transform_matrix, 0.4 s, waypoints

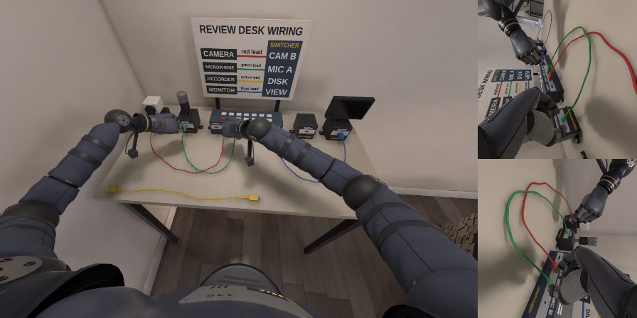R 645 83 931, 70 -6 -71, 8 100 -1, 13, tips 15 27 124, 15 67 125, 7 43 74, -10 40 66, -22 39 59. L 633 334 934, 68 10 -72, -15 99 0, 14, tips 15 -27 124, 15 -67 125, 6 -44 74, -10 -41 65, -21 -39 59. Camera 125 8 1428, 61 7 -79, 11 -99 0
right matrix: -0.711 0.079 0.699 0.645 0.053 0.997 -0.060 0.083 -0.701 -0.006 -0.713 0.931; gripper: 0.013; thumb: 0.015 0.027 0.124; index: 0.015 0.067 0.125; middle: 0.007 0.043 0.074; ring: -0.010 0.040 0.066; little: -0.022 0.039 0.059
left matrix: -0.716 -0.145 0.683 0.633 -0.103 0.989 0.102 0.334 -0.691 0.002 -0.723 0.934; gripper: 0.014; thumb: 0.015 -0.027 0.124; index: 0.015 -0.067 0.125; middle: 0.006 -0.044 0.074; ring: -0.010 -0.041 0.065; little: -0.021 -0.039 0.059

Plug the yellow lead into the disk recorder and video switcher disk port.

right matrix: -0.688 0.265 0.675 0.614 0.187 0.964 -0.187 0.074 -0.701 -0.002 -0.713 0.934; little: -0.021 0.039 0.059
left matrix: -0.684 -0.328 0.652 0.600 -0.234 0.945 0.229 0.352 -0.691 0.004 -0.723 0.935; gripper: 0.013; index: 0.015 -0.068 0.125; middle: 0.006 -0.044 0.073; little: -0.021 -0.039 0.060
